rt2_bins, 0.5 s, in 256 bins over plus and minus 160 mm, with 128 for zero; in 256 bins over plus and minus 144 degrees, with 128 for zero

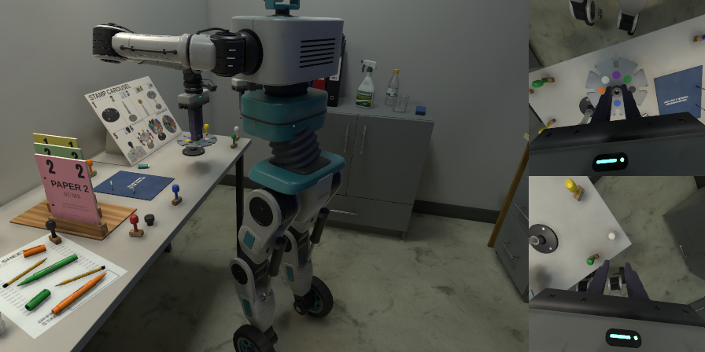R 405 -189 889, 0 0 -100, -28 -96 0, 36. L 354 126 884, 0 0 -100, -34 94 0, 23. Base. Camera -627 837 1313, 60 -67 -44, -74 -68 2

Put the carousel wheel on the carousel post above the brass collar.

0 128 128 128 128 128 128 184 189 95 199 128 128 124 230 128 128 128
